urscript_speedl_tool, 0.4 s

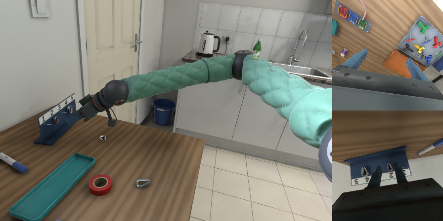R -308 389 680, -79 61 7, -9 0 -100, 34. L -262 238 35, 0 100 0, 6 0 -100, 110. Camera 467, 4 42 90, 99 -10 0

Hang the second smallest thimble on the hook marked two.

speedl(in_tool([-0.029, 0.002, -0.102, 0.00, 0.00, 0.00]), a=5) # right
rq_move(175) # right
speedl(in_tool([0.000, 0.003, 0.000, 0.00, 0.00, 0.00]), a=5) # left
rq_move(0) # left
